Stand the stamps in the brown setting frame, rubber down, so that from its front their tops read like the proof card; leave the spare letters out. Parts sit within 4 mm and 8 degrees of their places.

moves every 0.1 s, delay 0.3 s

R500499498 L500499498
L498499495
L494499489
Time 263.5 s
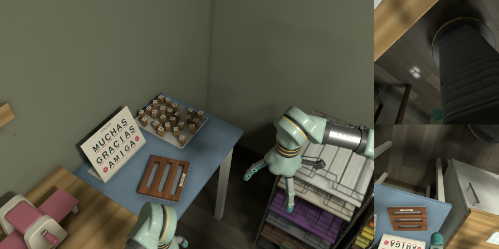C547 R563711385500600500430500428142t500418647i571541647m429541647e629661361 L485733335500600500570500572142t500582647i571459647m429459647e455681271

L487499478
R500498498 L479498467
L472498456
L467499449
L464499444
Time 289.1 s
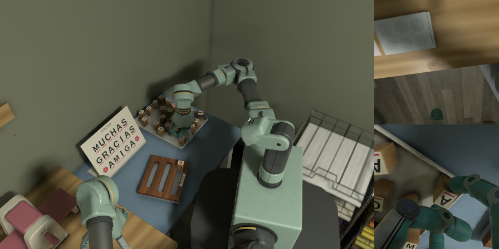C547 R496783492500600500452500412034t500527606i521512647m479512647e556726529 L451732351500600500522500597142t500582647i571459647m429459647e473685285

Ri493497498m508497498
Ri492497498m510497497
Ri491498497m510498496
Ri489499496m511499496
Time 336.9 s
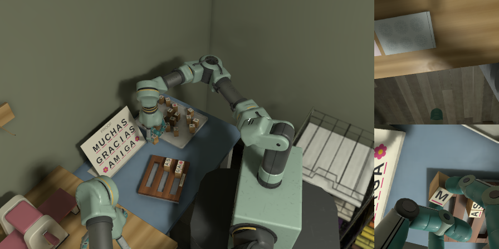C547 R465766475500600500581500442029t500527606i518509647m483509647e521714517 L450732351500600500522500597142t500582647i571459647m429459647e473685285

R498499457500446500500
R498499458500446500500
R499500458500446500500
R500501458499446500500
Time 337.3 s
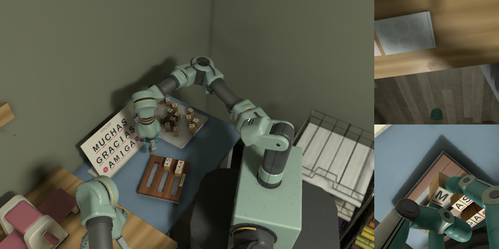C547 R464766462500600500600500499029t500527606i518509647m483509647e513711511 L450732351500600500522500597142t500582647i571459647m429459647e473685285

R501503460499448500500
R502504462499450500500
R502504466500455500500
R502504471500460500500
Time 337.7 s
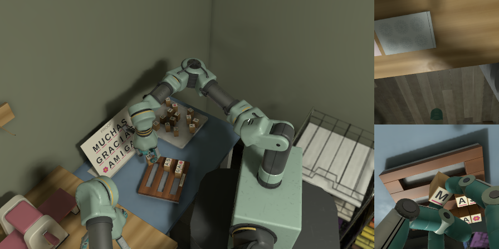C547 R463767448500600500582500557029t500527606i518509647m483509647e505708504 L450732351500600500522500597142t500582647i571459647m429459647e474685285

R501504478500470500500
R501503485499479500500
R501501492499488501500
hold
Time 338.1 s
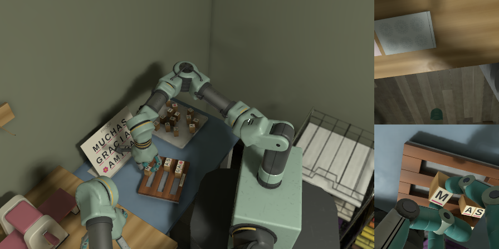C547 R463768436500600500542500591029t500527606i518509647m483509647e498706497 L450732350500600500522500597142t500582647i571459647m429459647e474685285

R502499499
hold
R501499500500500500500
hold
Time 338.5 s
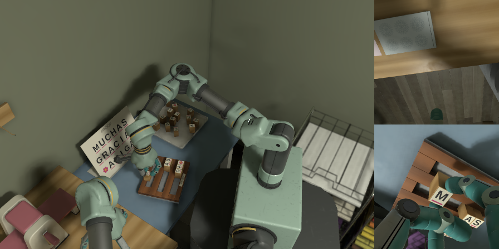C547 R463769432500600500524500597029t500527606i518509647m483509647e496706494 L450732350500600500522500597142t500582647i571459647m429459647e474685285

hold
R501501500500499499500
R501503499
R501508499500499498500
R501513500
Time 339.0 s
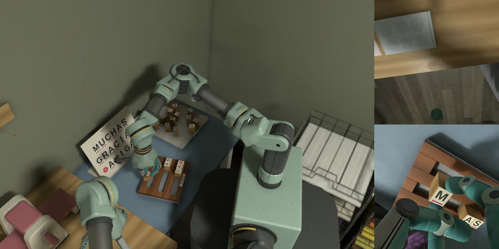C547 R463769432500600500523500597029t500527606i518509647m483509647e496706494 L450732350500600500522500597142t500582647i571459647m429459647e474685285

R501518500
R501521500
R501519499
R501516499
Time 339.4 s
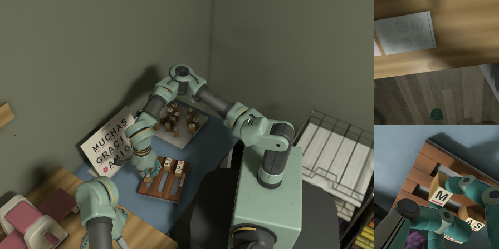C547 R463772432502600500522500597029t500527606i518509647m483509647e495708494 L450732350500600500522500597142t500582647i571459647m429459647e474685285

R501512499500500501500
R501508499
hold
R501501500
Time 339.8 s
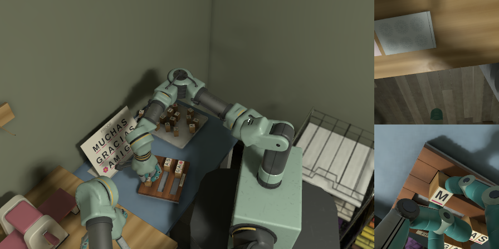C547 R463778432502600500522500597029t500527606i518509647m483509647e494712493 L450732350500600500522500597142t500582647i571459647m429459647e474685285

R501500500
hold
hold
hold
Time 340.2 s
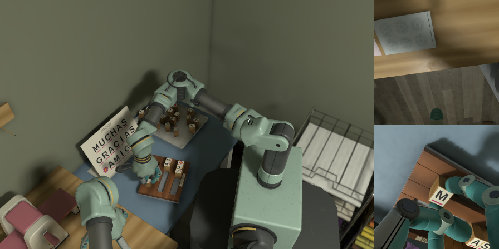C547 R463781431501600500522500597029t500527606i518509647m483509647e494713493 L450732350500600500522500597142t500582647i571459647m429459647e474685285

hold
hold
R501500501
hold
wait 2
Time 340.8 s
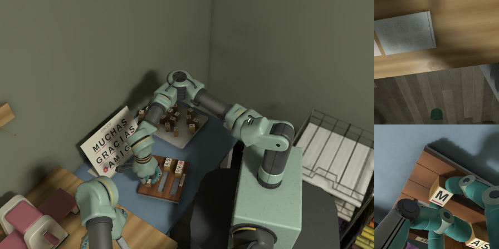C547 R463781431501600500522500597029t500527606i518510647m483509647e494713493 L450732350500600500522500597142t500582647i571459647m429459647e474685285

Ri504502500m496503500
Ri507504500m493504500
Ri510506500m491506500
Ri506504500m494504500
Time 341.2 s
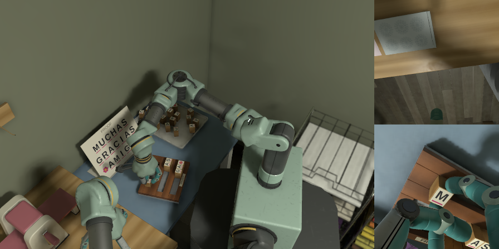C547 R463781432501600500522500597029t500527606i518510647m483509647e494713494 L450732350500600500522500597142t500582647i571459647m429459647e474685285

Ri499500500m500501500
Ri496498500m503498500
hold
Ri497499500
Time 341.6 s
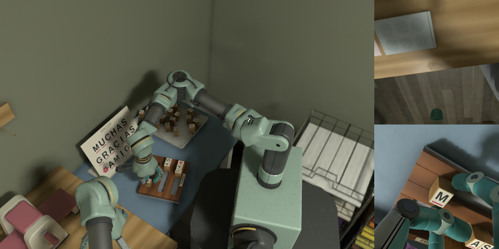C547 R463781432501600500522500597041t500527606i526514647m475514647e494713494 L450733350500600500522500597142t500582647i571459647m429459647e474685285

hold
hold
R502493500
R502487501
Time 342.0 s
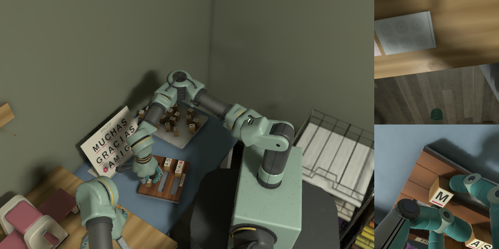C547 R463781432501600500522500597036t500527606i522512647m478512647e494713494 L450732350500600500522500597142t500582647i571459647m429459647e474685285

R504479506500501500500
R507477513500502500500
R512480528500505500500
R518487542500507500500
R524493558500510500500
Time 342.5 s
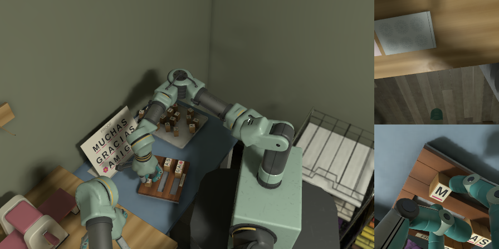C547 R463778432501600500523500597035t500527606i521512647m478512647e495711494 L450732350500600500522500597142t500582647i571459647m429459647e474685285

R528497568500512500500
R530498574500513500500
R531499576500514500500
R532499577501514500500
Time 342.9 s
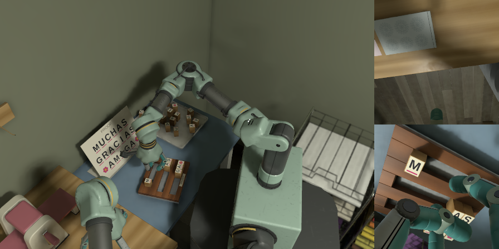C547 R468773443501600500529500596035t500527606i521512647m478512647e504709503 L450732350500600500522500597142t500582647i571459647m429459647e474685285

R532499577501514500500
R532499577501514500500
R532499577500514500500
R532500577501514500500
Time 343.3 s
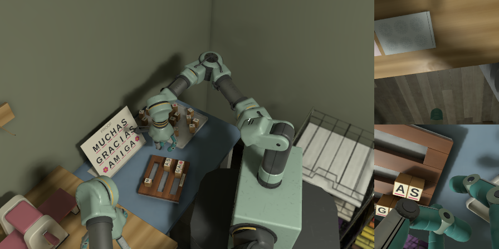C547 R477773468501600499544500590035t500527606i521512647m478512647e526710519 L451732351500600500522500597142t500582647i571459647m429459647e474685285

R532501576501514500500
R531503574501514500500
R530505571501513500500
R527507564501512500500
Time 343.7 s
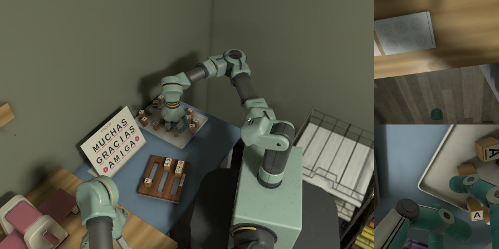C547 R487773494500600499557500582035t500527606i521512647m478512647e549714527 L451732351500600500522500597142t500582647i571459647m429459647e473685285

R524507556501510500500
R518506542501508500500
R513504530501505500500
R507501516501503500500
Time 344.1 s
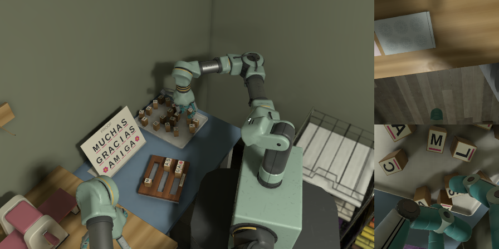C547 R497775517500600499569500572035t500527606i521512647m478512647e566719529 L451732351500600500522500597142t500582647i571459647m429459647e473685285

R504499507
hold
hold
hold
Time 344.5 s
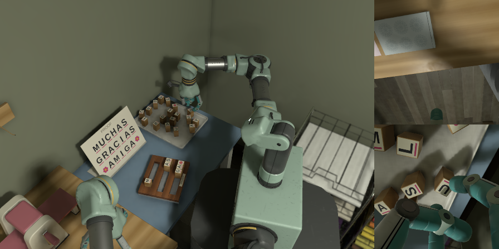C547 R502777529500600500574500567035t500527606i521512647m478512647e572721529 L451732351500600500522500597142t500582647i571459647m429459647e473685285

hold
hold
hold
R500498498
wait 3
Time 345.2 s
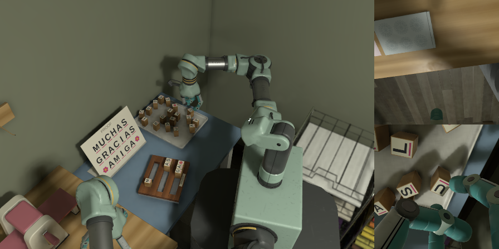C547 R502777530500600500574500567035t500527606i521512647m478512647e573722529 L451732351500600500522500597142t500582647i571459647m429459647e473685285

hold
R500503498
R499508497
R499511497
R499512497
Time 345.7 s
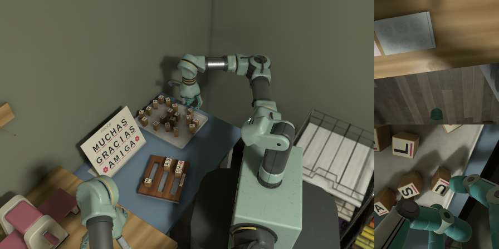C547 R502777530500600500574500567035t500527606i521512647m478512647e572722529 L451732351500600500522500597142t500582647i571459647m429459647e473685285

R500510498
R501508498
R501504499
hold
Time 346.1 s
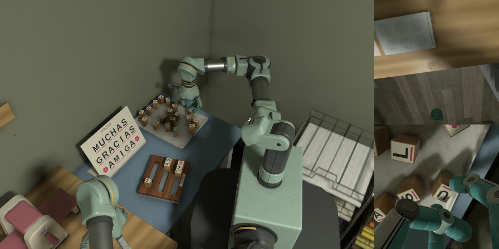C547 R501781529500600500574500567035t500527606i521512647m478512647e572722529 L451732351500600500522500597142t500582647i571459647m429459647e473685285

hold
hold
hold
Ri495497500m505497500
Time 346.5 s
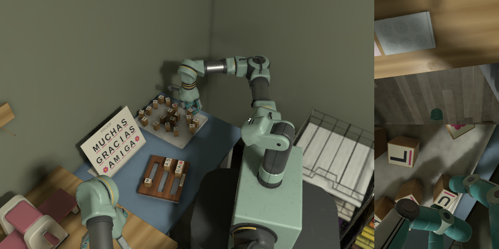C547 R501783529500600500574500567035t500527606i521512647m478512647e572722529 L451732351500600500522500597142t500582647i571459647m429459647e473685285

hold
hold
Ri497498499m504498499
R501499499i495498498m506498498
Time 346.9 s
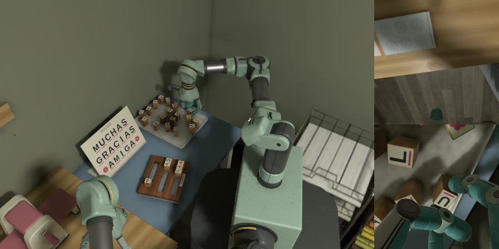C547 R501783529500600500574500567033t500527606i519511647m480511647e572722529 L451732351500600500522500597142t500582647i571459647m429459647e473685285

Ri494498498m508498497
Ri492498497m510498496
Ri491498497m511499496
Ri489499496m512499495
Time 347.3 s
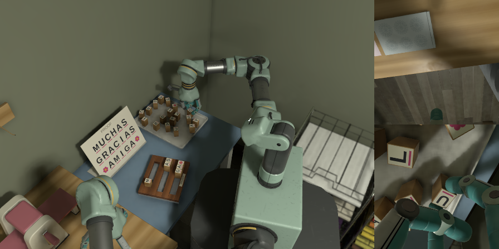C547 R501783529500600500574500567030t500527606i518509647m482509647e572722529 L451732351500600500522500597142t500582647i571459647m429459647e473685285

hold
hold
R501492499
R501484499
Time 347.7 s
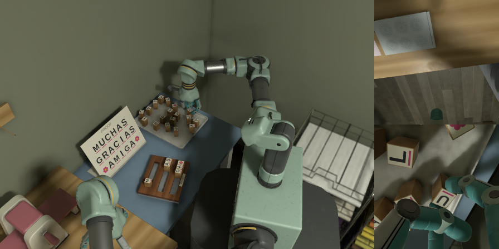C547 R501783529500600500574500567029t500527606i518509647m483509647e572722529 L451732351500600500522500597142t500582647i571459647m429459647e473685285

R500472499
R500464497500501500500
R498461493500505500500
R494464486500511500500
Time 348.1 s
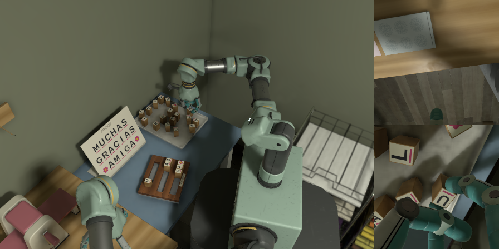C547 R501781529500600500574500567029t500527606i518509647m483509646e572722529 L451732351500600500522500597142t500582647i571459647m429459647e473685285

R488473473500522500500e482487500
R481483460500532500500e474484499
R476491449500542500500e467487499
R474496441500548499500e459487497
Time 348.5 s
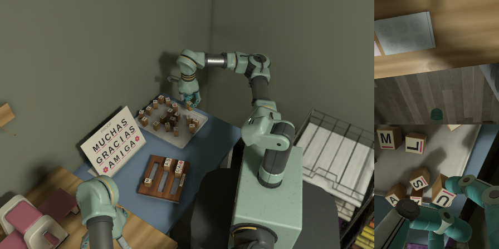C547 R500769527500600500579500561029t500527606i518509647m483509646e571720529 L451732351500600500522500597142t500582647i571459647m429459647e473685285

R473498437499552499500e455491496
R472499435500554500500
R473499433500555500500
R473499432500557501500
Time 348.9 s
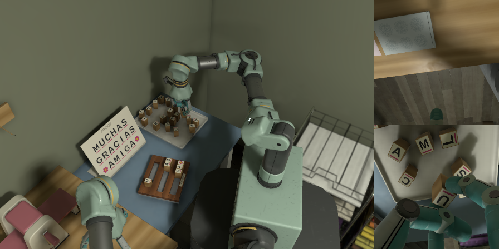C547 R492766511500600501598500520029t500527606i518509647m483509646e562716529 L450732351500600500522500597142t500582647i571459647m429459647e473685285

R473499431499558501500
R474499430499558501500
R475500429499558500500
R475501429500558500500
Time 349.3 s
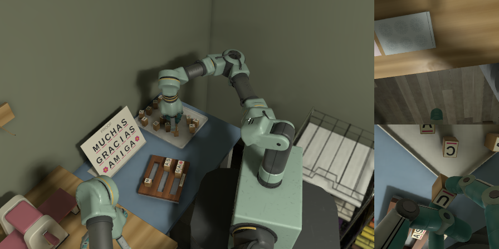C547 R483767490500600501591500459029t500527606i518509647m483509646e545714526 L450732351500600500522500597142t500582647i571459647m429459647e473685285

R476502430500557500500
R477503432500555500500
R480504437499550500500
R483505444499544500500
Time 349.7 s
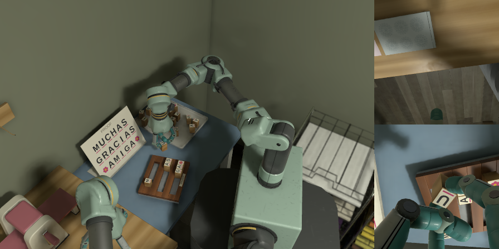C547 R474767467500600501548500412029t500527606i518509647m483509646e524715519 L450732351500600500522500597142t500582647i571459647m429459647e473685285

R487504456499535501500
R491503468500526501500
R495502481500516501500
hold
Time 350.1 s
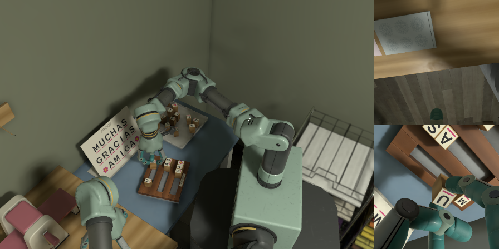C547 R467769447501600500495500400029t500527606i518509647m483509646e505720506 L450732350500600500522500597142t500582647i571459647m429459647e473685285

hold
hold
hold
hold
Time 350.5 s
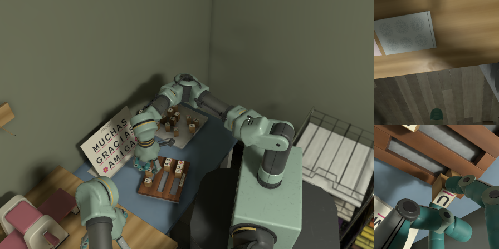C547 R465770440500600500477500403029t500527606i518509647m483509646e499722500 L450732350500600500522500597142t500582647i571459647m429459647e473685285

hold
hold
R502499501
R502499502
hold
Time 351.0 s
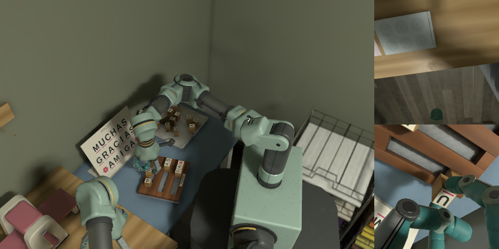C547 R465770440500600500477500403029t500527606i518509647m483509646e499723500 L450732350500600500522500597142t500582647i571459647m429459647e473685285

R501499501
hold
hold
R501500501499500499500
R501503501498500498500
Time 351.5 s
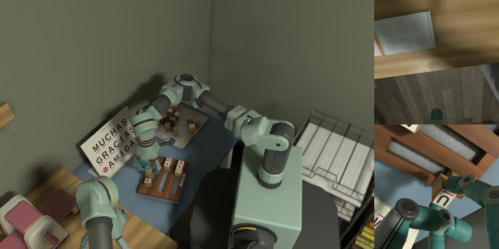C547 R465770441500600500477500403029t500527606i518509647m483509646e499723501 L450732350500600500522500597142t500582647i571459647m429459647e473685285

R501508502
R501513501499500498500
R501518500
R501521500
